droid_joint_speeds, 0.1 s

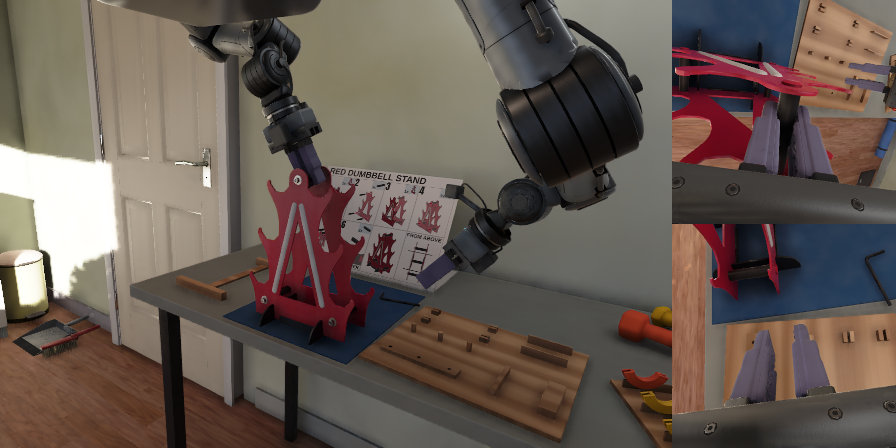R joints -11 34 -2 93 -82 -14 172, 286 -232 135, -3 67 -74, 100 4 0, 20. L joints 72 25 -109 136 -57 -47 7, 242 -4 290, 19 -40 -90, -1 -92 40, 14. Torso joints 651. Base. Camera -415 -477 400, 82 52 -24, 54 -84 4

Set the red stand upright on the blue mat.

[-0.01, 0.02, 0.02, 0.06, -0.03, 0.01, 0.05, 0.79, 0.11, -0.05, -0.04, 0.03, -0.01, 0.04, 0.12, 1.00, -0.016, 0.000, 0.000, 0.00]
